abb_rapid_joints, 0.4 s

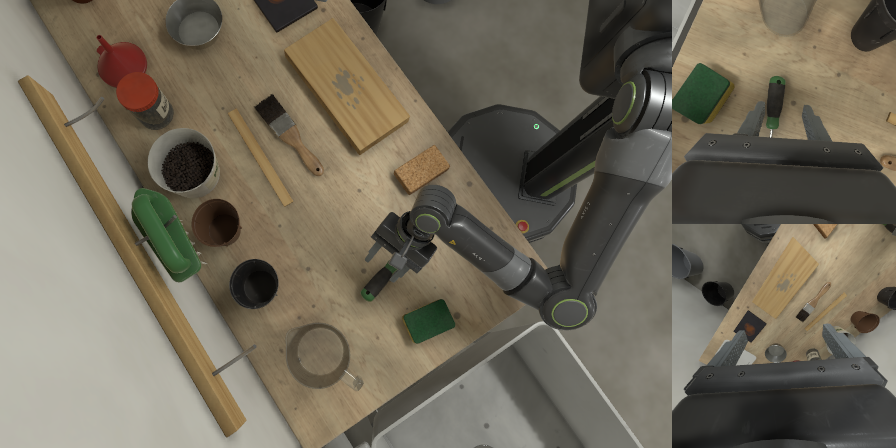R joints 114 -11 11 26 -115 36, 605 109 441, 0 0 -100, 0 100 0, 110. L joints -1 51 119 24 -100 -101, 417 507 87, 26 43 -86, 89 -45 4, 54. Torso joints 817. Camera 484 634 1136, 4 -18 -98, -98 -20 0
T_ROB_R: MoveAbsJ [114.0,-10.9,11.2,25.5,-114.7,36.3], vmax, fine, tool0;
T_ROB_R: g_MoveTo 110.0;
T_ROB_L: MoveAbsJ [-1.3,51.2,119.1,23.6,-100.3,-100.8], vmax, fine, tool0;
T_ROB_L: g_MoveTo 53.8;
Set_torso [817.4];

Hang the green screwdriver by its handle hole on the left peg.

T_ROB_L: MoveAbsJ [-3.4,49.3,118.3,21.0,-98.8,-104.4], vmax, fine, tool0;
